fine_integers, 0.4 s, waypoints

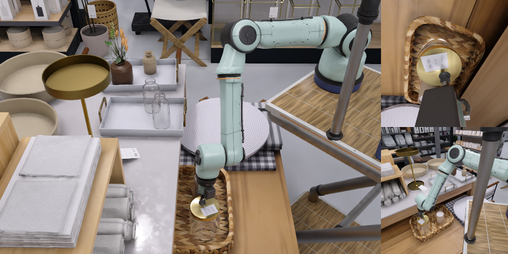R 325 578 167, 0 17 -99, 23 96 17, 40. Camera -326 1219 1276, 56 -51 -65, -68 -73 -1
32539,57848,16746,-3553,-30895,-2641,4000

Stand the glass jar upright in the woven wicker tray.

32022,57346,25089,-3369,-30449,-4792,4000
